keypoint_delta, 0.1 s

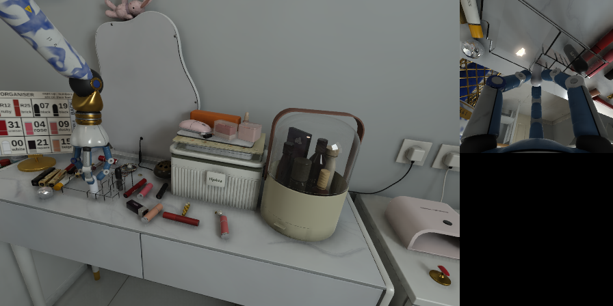R -352 350 582, 0 99 -15, 98 -3 -22, 21, tips 0 -18 147, 16 8 146, -16 10 146. Base. Camera 419, 3 39 92, 100 -9 0

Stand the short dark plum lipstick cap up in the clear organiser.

R500500500496500501504500499t500500500i501500500m499500500 B500500500
